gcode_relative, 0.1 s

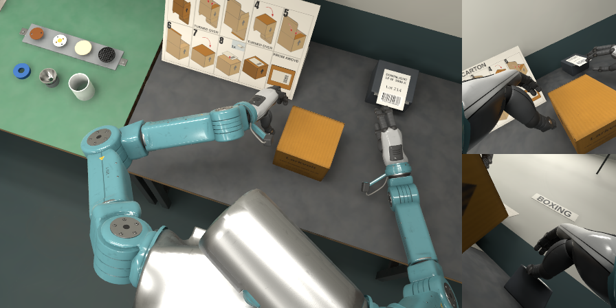R 610 -193 925, 81 38 -45, 39 23 89, 36, tips 15 21 124, 21 72 126, 4 72 126. L 499 69 998, 10 -38 -92, -99 4 -13, 69, tips 15 -5 125, 21 -89 126, 4 -89 125. Base. Camera 12 24 2102, 30 11 -95, 32 -95 0

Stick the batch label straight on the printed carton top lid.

T1 G91 G1 X4.0 Y-4.5 Z-3.7 A0.1 B0.0 C-3.8 S36.3
T2 G91 G1 X0.0 Y0.0 Z0.0 A0.0 B0.0 C0.0 S69.6
